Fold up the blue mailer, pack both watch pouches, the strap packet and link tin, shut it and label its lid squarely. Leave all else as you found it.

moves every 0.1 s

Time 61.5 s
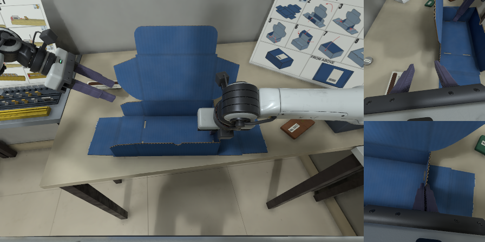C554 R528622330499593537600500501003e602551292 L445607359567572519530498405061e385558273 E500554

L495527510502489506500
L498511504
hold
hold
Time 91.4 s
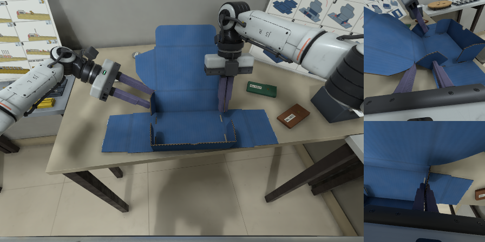C554 R536614345503594467600499505003e573544304 L477611355585552495494500400050e405569285 E500554

hold
hold
hold
R497500500500499501500 L498500498500499501506
R499500500501500500500 L492500496500497502512
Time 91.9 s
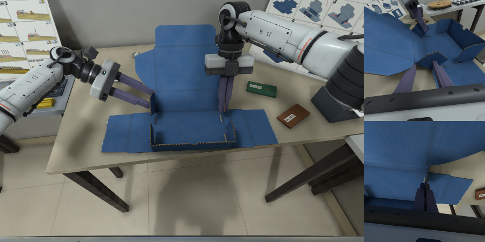C554 R536614345502594467600499505003e574544304 L477611355585553496495500400050e404569284 E500554

R500501500505500500500 L487501496500496503500
R499503501510500500500 L485500497500495503507
R496504503513500500500 L487501496500496503500
R494505503515500501500 L488501496500496502503
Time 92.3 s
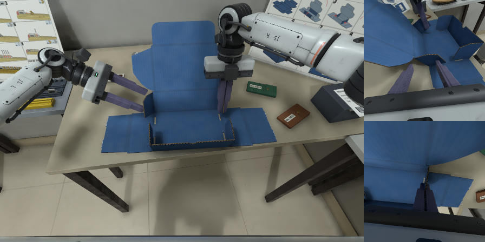C554 R535615346503598479600498505002e582544303 L471611353582557502502500400067e397568279 E500554

R493506503516500502500 L490501498500497502500
R493506504516500502500 L492501499500498502500
R494507504516500501500
R495507502516500501500 L498500499
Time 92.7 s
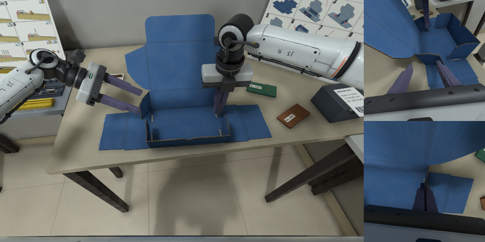C554 R533617348501600505600499505002e592544299 L467612353581559505506500400070e394568277 E500554

R497507500515500501500e518500492
R498507500514500501500
R499506500512500501500
R500506499510500501500
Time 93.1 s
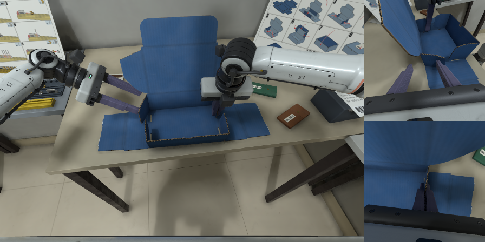C554 R531620348500596527600499504002e598545296 L467612352581559505506500400070e394568277 E500554

R501506499508500501500
R501506499505500500500
R500505499502500500500
hold
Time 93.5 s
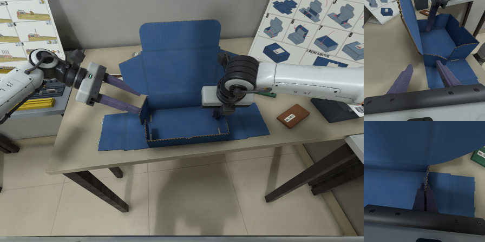C554 R531621347498593537600500504002e601547294 L467611352581559505505500400070e394568277 E500554

hold
L511501496500496495500
L521500492500493492497
L523500494500495494497
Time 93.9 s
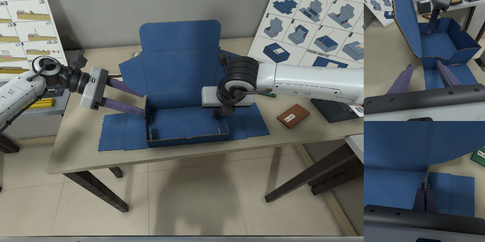C554 R531621347498593537600500504002e601547294 L472612351584554509511500401070e393570273 E500554

L523498499
L520498500500500499500
L515498501
L512499504500500500462
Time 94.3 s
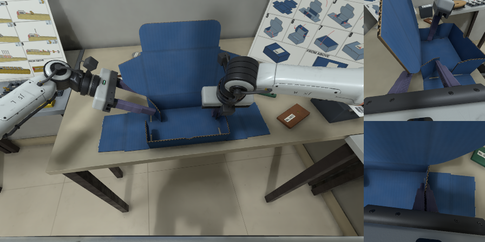C554 R531621347498593537600500504002e601547294 L480611350585552510512500401067e395572274 E500554

L509500507500500500460
L505500509500500500470
L503500507
L501500504
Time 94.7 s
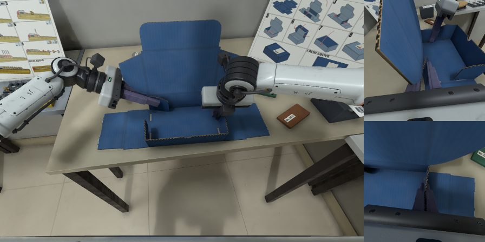C554 R531621347498593537600500504002e601547294 L483611353585552510512500401017e398572277 E500554

L500500501500500500497
L500500501
L500500501500499500493
L500500501500499500493
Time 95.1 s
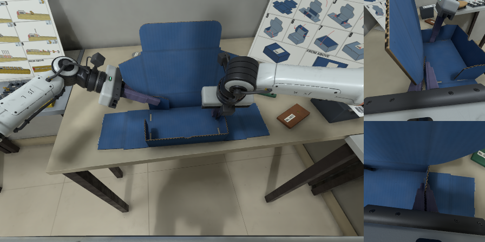C554 R531621347498593537600500504002e601547294 L483611353585552510512500401009e398572277 E500554

L500500501500500500495
hold
hold
hold
L500500502500498500516
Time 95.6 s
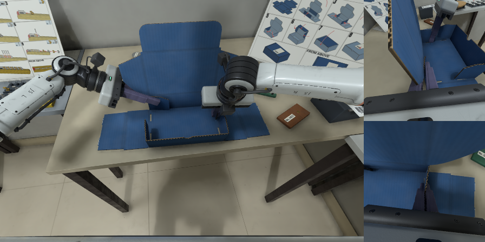C554 R531621348498593537600500504002e601547294 L483610353585552509510500401008e398572278 E500554

hold
hold
hold
hold
L500501500
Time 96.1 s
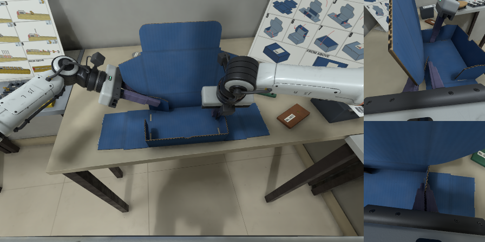C554 R531621347498593537600500504002e601547294 L483610354585552510512500401024e398572278 E500554

L494502496500499500526
L482504490500500501500
L471504487500500503514
L463502489499499505500
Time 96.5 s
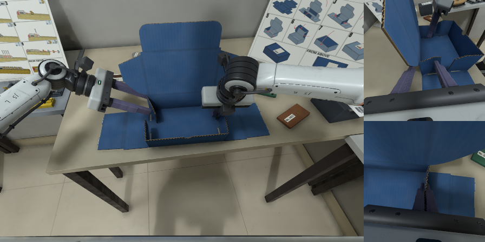C554 R531621347498593537600500504002e601547294 L474611349583554511512500401059e393571273 E500554

L467498490498495505500
L480494489498489504500
L491491487498484503495
L496490487497482502500
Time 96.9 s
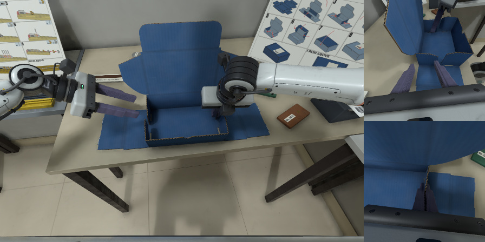C554 R531621348498593537600500504002e601547294 L466608344576560524531498405059e382566263 E500554

L498490487497482501491
L498491487498482501500
L498490488498482501488
L498490487497482501500
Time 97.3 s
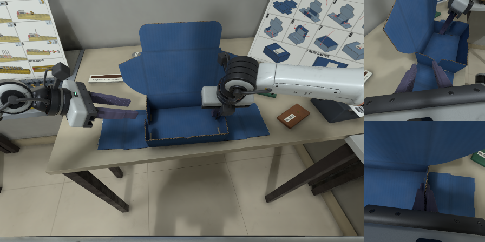C554 R531621348498593537600500504002e601547294 L465604338566562542556497417047e374557253 E500554

L500491489497482502500
L502494491497482502500
L505495494497481501497
L507497496498481501500
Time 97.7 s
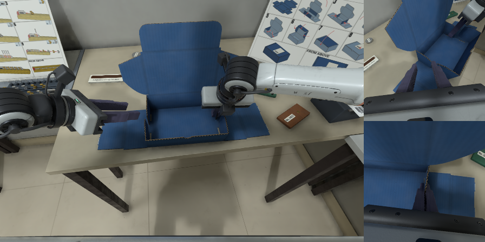C554 R531621347498593537600500504002e601547294 L466601334550566556577495436044e372556250 E500554

L508498497498481502500
L508497498498481502500
L508497498498481502500
L508498497498481502500
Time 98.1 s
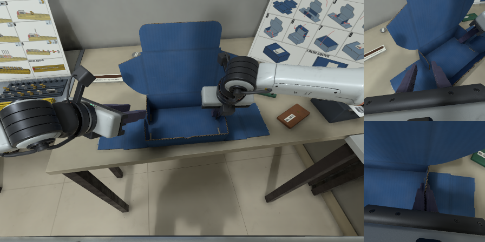C554 R531621347498593537600500504002e601547294 L470600333531569566592496461044e380567258 E500554

L508498497497481502497
L508498497497482502500e535520531
L508498496498482502500e538517530
L508498496498481502495e540510532
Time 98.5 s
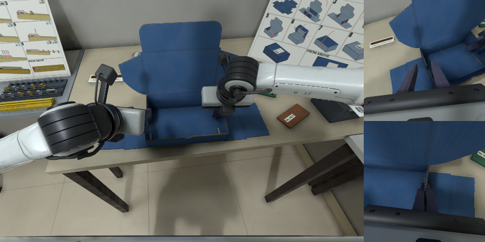C554 R531621347498593537600500504002e601547294 L474599331510571569599497488039e395576271 E500554

L508498496497481502497e539498536
L508498497497482502500e537491535
L506499498498486502500e529491526
L502500499499493501500e514495512
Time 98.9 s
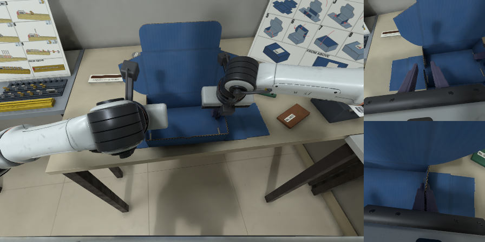C554 R531621347498593537600500504002e601547294 L477598330492573567599500512038e411574285 E500554

hold
L500500500
hold
L500506502500501500496
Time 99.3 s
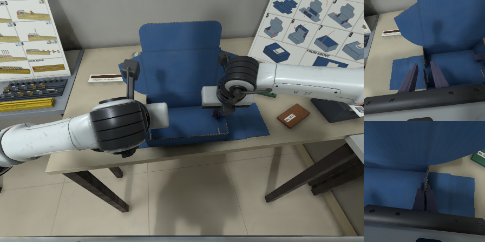C554 R531621347498593537600500504002e601547294 L477598330492574567599500512038e412574286 E500554

L499516505e491495498
L499523507500501500500e489490500
L499524508500501500500e489490500
L499524508500501500496e491492500
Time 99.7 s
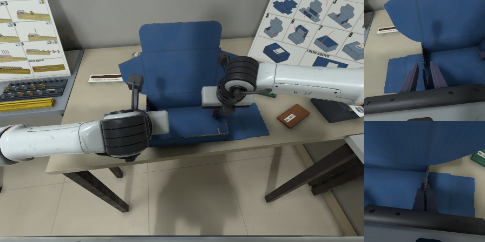C554 R531621347498593537600500504002e601547294 L476608333492573568599500511030e408571285 E500554

L498524508500501500500e492492501
L499519505499501500496e494494501
L499508502e497496500
hold
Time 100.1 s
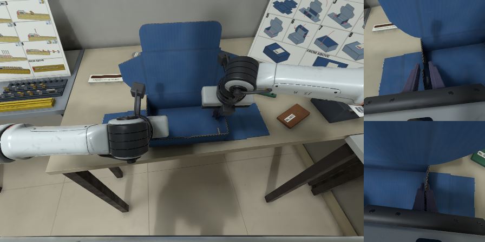C554 R531621347498593537600500504002e601547294 L476614335493574567599501510026e406569286 E500554

hold
L501501500500500500496
hold
L500500500500500500496
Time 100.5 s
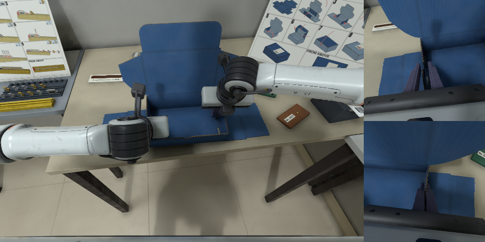C554 R531621347498593537600500504002e601547294 L476614335493574567599501510018e406569286 E500554

hold
L500500501500500500496
hold
L500500500500500500496
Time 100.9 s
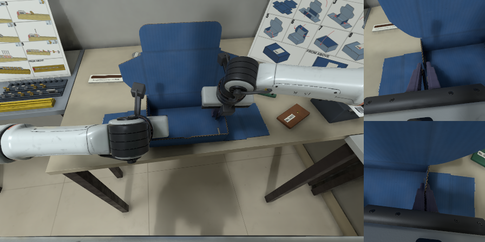C554 R531621347498593537600500504002e601547294 L476614335493574567599500510010e406569286 E500554

hold
L500501500500500500497
hold
L500500500500500500497
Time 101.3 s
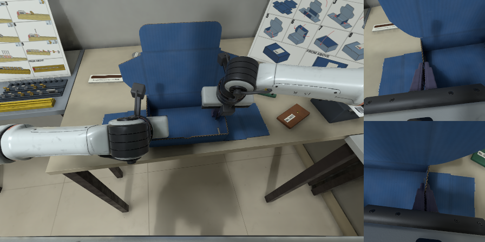C554 R531621347498593537600500504002e601547294 L476614335493574567599500510003e406569286 E500554

hold
L500502501497500500500
L500505503492500499500e498488506
L500509504489500499500e498484509
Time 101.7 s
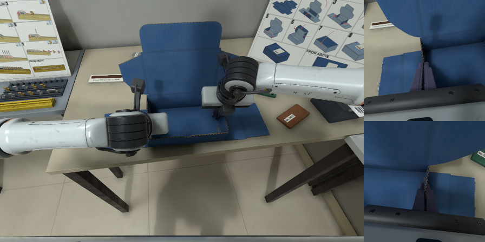C554 R531621348498593537600500504002e601547295 L476615335494578562600500510003e405567287 E500554

L499511504487500499506e500490506
L500511503488499499500e502496503
L499512503489499500500
L499514503489499500500
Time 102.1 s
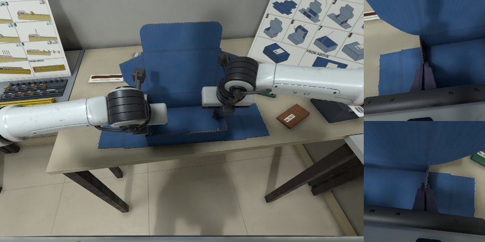C554 R531621348499593537600500504002e601547295 L476618336495587549600500509003e405563289 E500554

L499515502489499500500
L500512502491500499500
L499512502492499500500
L500510502493499500500
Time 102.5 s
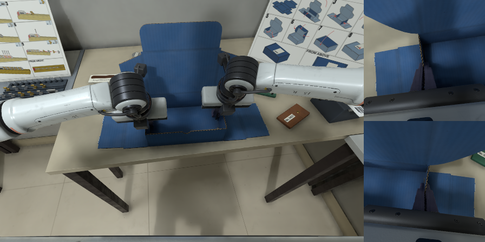C554 R531621348498593537600500504002e601547295 L476621337497593538600500510003e406563289 E500554

hold
hold
L500502501
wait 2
L500502501501500501490
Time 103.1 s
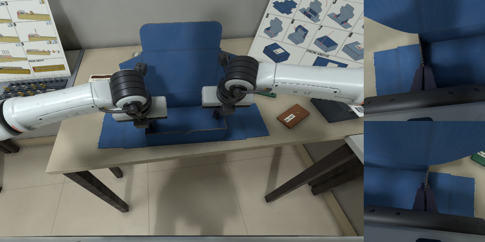C554 R532621347498593536600500504002e601547294 L476622337497593536600500510003e407563289 E500554

R500503499499499500524
hold
hold
hold
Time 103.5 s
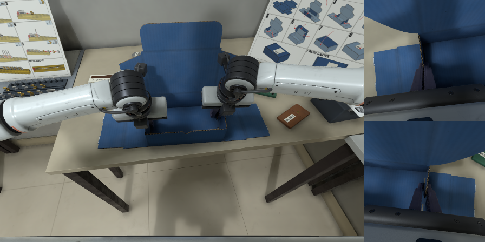C554 R531622347498593536600500505023e601547294 L476621337497593536600500509003e407563289 E500554

hold
hold
R502500500501500499503
R503491499507499500500
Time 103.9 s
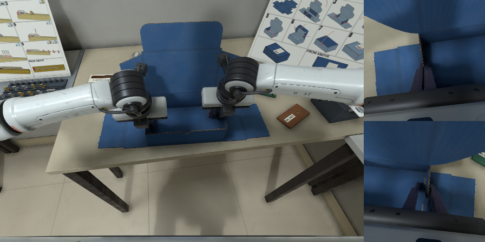C554 R532621347498593538600500505029e601547294 L476621337497593536600500509002e407563289 E500554

R504479497514497501500
R504468492514496501500 L499502501500499501500
R504463488510497501500
R507463485503498502500
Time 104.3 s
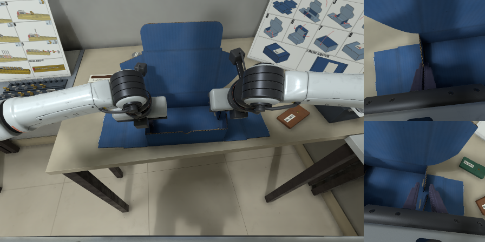C554 R533607342494584554599501510029e609544290 L476622337497593536600500509002e407563289 E500554

R512467484497499504500e524481484
R521483490491498508500e529485475
R528498497487496511500
R531504501486496512500
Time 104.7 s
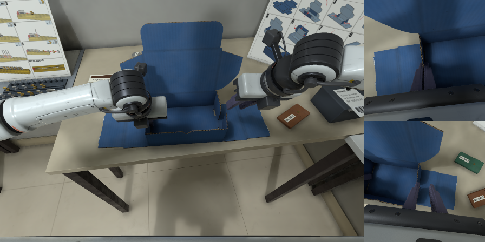C554 R544601339481589541598515513029e622538279 L476621337497593536600500509002e406563289 E500554

R531505501486496512490
R531505503486496512500
R531507507486496513479
R531511513486496513500
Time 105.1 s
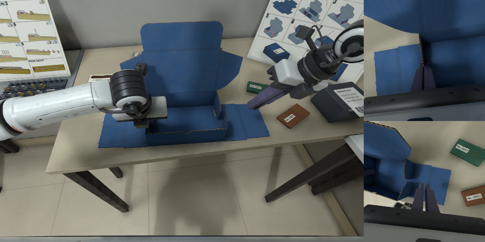C554 R557603341461590520592536513006e629539269 L476621337497593536600500509002e406563289 E500554

R531513518487496512494
R529515521488496510500
R526516523490496509500
R524518521491497508500
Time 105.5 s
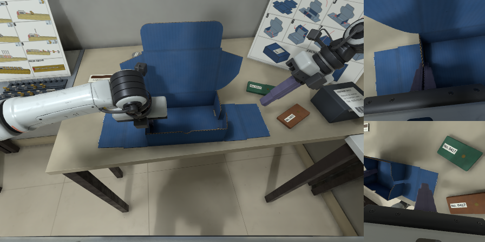C554 R570610350446584501584553511000e624544275 L476621337497593536600500509002e407563289 E500554

R523520518493498507500
R520520514495499505500
R511513508
hold
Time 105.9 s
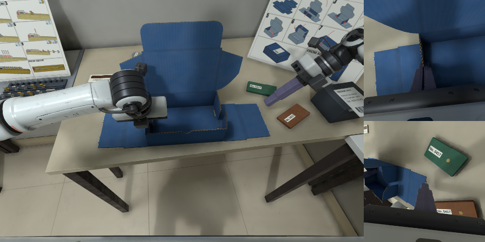C554 R576616355441580495580560508000e614549285 L476621337497593536600500509002e406563289 E500554

hold
hold
hold
hold
R501500501
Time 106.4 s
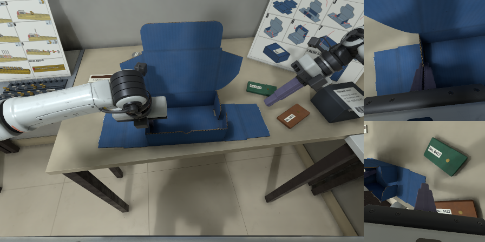C554 R576616355441581495580559508000e614549285 L476621337497593536600500509002e407563289 E500554

R501501501499500500500
hold
hold
hold
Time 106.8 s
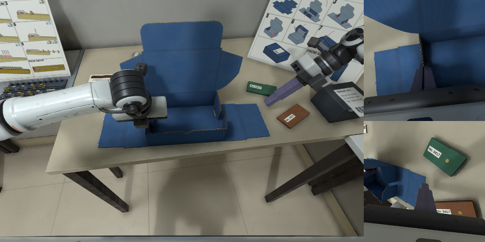C554 R576616355441581494580559508000e613549285 L476621337497593536600500509002e407563289 E500554

L499502500500499499500
L499501500500499497500
L499501500500500496500
R500501500 L499501500501500495500
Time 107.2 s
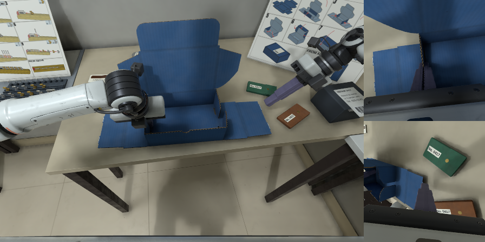C554 R576616355441581494580559508000e613549285 L475621337501593537599496510002e405563288 E500554

R498508498500501502500 L500501500501500495500
R494514495500501504500 L500501500500500496500
R489511496499501507500 L500501500500500497500
R484502497499501509500
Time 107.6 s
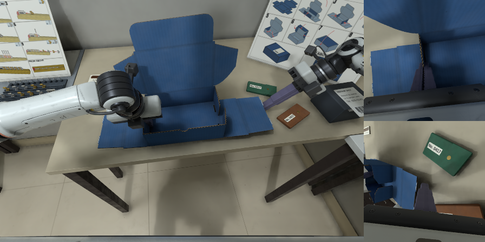C554 R573621354435576495576565506000e613552284 L475621337505593537599491510002e402563286 E500554

R486491496499500511500
R490482494500500512500 L500502500500500500500
R488479491500500511500 L500502500500500502500
R483480488501499510500 L500502500500500503500
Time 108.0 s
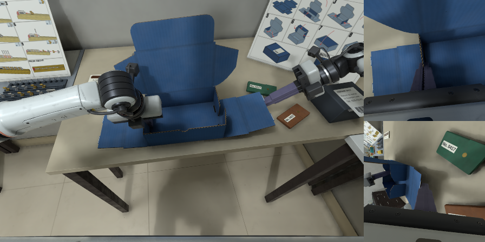C554 R567613350423564495564577506000e615554282 L475621337504593537599492510002e402563286 E500554

R475485487503499508500 L500502500500500505500
R469491485505500506500 L500503500500500506500
R466495485506500505500 L500504500500499505500
R465499486507499504500 L500506500500499503500
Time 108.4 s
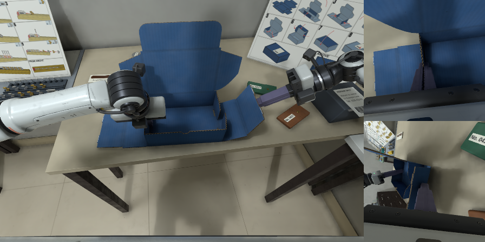C554 R554609345418558500557581513000e622555273 L475621337497593537600499509003e405563289 E500554

R464503489508499503500e506504491
R465505491508499503514e504503493 L501506501500499501500
R468504494507499502512
R470502496506499502536
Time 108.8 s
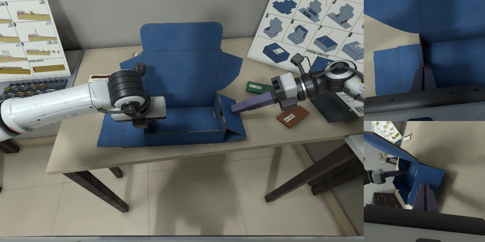C554 R542608342417555507555580523013e625556270 L475622337497593536600499509003e406563289 E500554

R480499497503498504500
R488495498500497506500
R493489501499498506500 L503506501
R500488504499499504504
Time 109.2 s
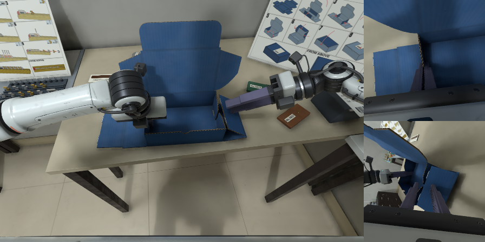C554 R539605341413550505549583525040e625557270 L476621337497593537600499509003e406563289 E500554

R501493503
R500498502
hold
hold
hold
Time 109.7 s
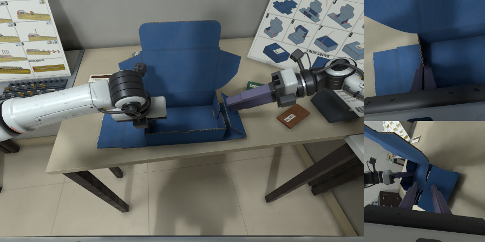C554 R539603342413549505548584525040e624557270 L475621337497593537600500509003e406563289 E500554

R517502503500500499500 L501504500
R533503505 L501502500
R540502506500500498500 L501501500
R539503504500500497500
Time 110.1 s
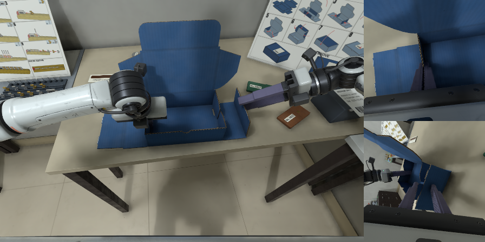C554 R550604343414551505550583525040e626555268 L476621337497593537600500510003e406563289 E500554

R538504504501501497500
R537507504500501497487
R534510503497501496500
R527512501494501494460
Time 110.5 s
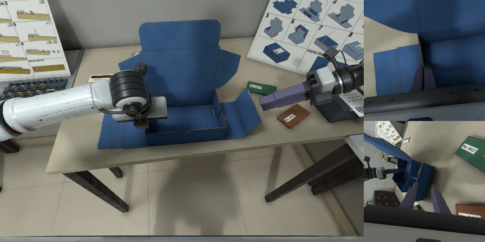C554 R567607345416555505554581524028e626554268 L476621337496593537600500510002e406563289 E500554

R512514499491500493500
R498515498488500493500
R488519498488501492500
R484519499490501491500
